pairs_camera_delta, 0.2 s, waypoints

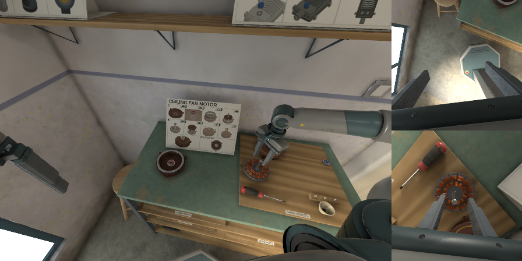R 313 134 717, -1 71 70, -43 -64 64, 51. L -359 136 310, 0 71 70, 96 -21 21, 128. Base. Camera 1592, 0 -71 -70

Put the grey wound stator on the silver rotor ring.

R: position x=+8 y=+5 z=+4 rotation rx=-0.1 ry=+0.3 rz=-0.2 | L: position x=-1 y=+0 z=+1 | base forward=+0 left=+0 turn_left=+0.0
